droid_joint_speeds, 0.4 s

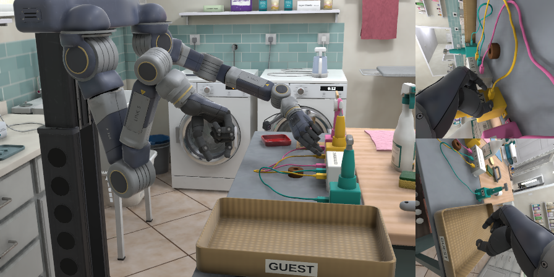R joints 10 21 13 134 21 -115 -57, 402 -268 193, 27 -32 -91, 77 64 0, 16, tips 15 25 124, 15 69 126, 7 44 74, -10 40 66, -21 39 60. L joints 62 68 -101 71 -49 35 47, 606 252 54, 72 -6 -69, 4 100 -4, 15, tips 15 -26 124, 15 -69 125, 7 -43 74, -10 -40 66, -22 -39 59. Torso joints 637. Base. Camera 642 -1280 517, -24 93 -27, 97 24 -2

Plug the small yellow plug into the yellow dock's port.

[0.00, -0.01, 0.00, 0.00, 0.00, 0.01, 0.00, 0.84, 0.000, 0.000, 0.000, 0.000, 0.000, 0.000, 0.000, 0.000, 0.000, 0.000, 0.000, 0.000, 0.000, 0.000, 0.000, 0.22, 0.62, -0.20, 0.66, -0.04, -0.11, 0.81, 0.84, 0.000, 0.000, 0.000, 0.000, 0.000, 0.000, 0.000, 0.000, 0.000, 0.000, 0.000, 0.000, 0.000, 0.000, 0.000, 0.001, 0.000, 0.000, 0.000]
